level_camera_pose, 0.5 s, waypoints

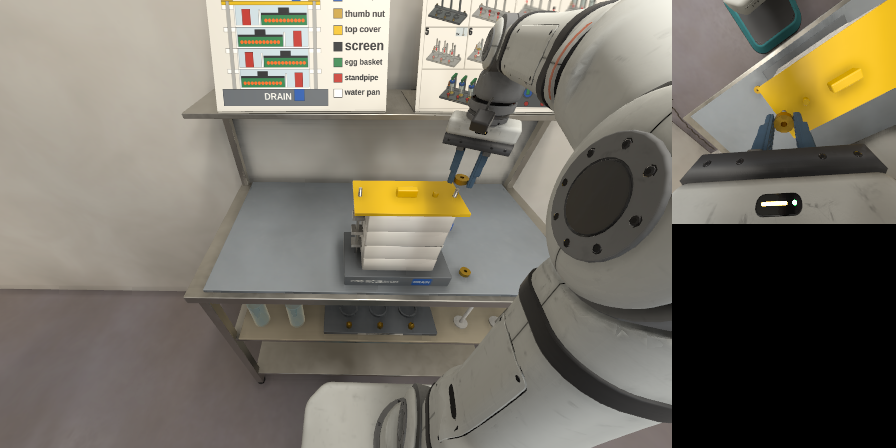R 257 279 434, 0 100 0, -88 0 47, 26. Base. Head 1 43. Camera 572, 0 68 73, 100 0 0
R564570359500600500412500547026 B500500500 E500500

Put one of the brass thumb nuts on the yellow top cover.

R565573360500600501412500547000 E499500
